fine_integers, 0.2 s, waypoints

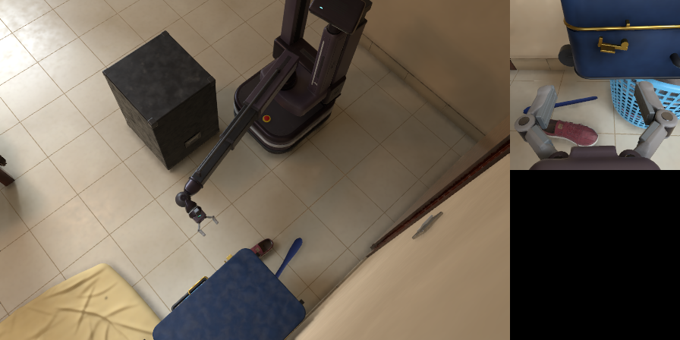R 921 420 556, -5 98 -19, 100 6 1, 70. Camera 1181 904 2560, -28 -26 -92, -74 67 4
92106,41986,55637,-13035,-13865,-10771,6982

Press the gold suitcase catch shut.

92106,41989,53320,-12903,-13728,-10869,6985
